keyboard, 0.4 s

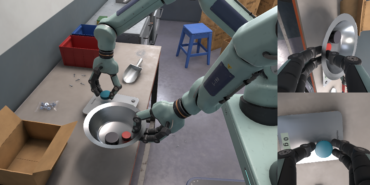R -151 644 803, -10 99 -14, -90 -3 44, 43, tips 0 -34 177, 15 29 178, -15 34 179. L 4 592 527, -67 73 17, -70 -69 17, 0, tips 0 12 176, 15 -9 177, -15 -8 178. Camera 707, 0 62 78, 100 0 0

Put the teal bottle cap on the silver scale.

R> f18 w1 e1 x14 index 0 1 0 middle 0 2 0
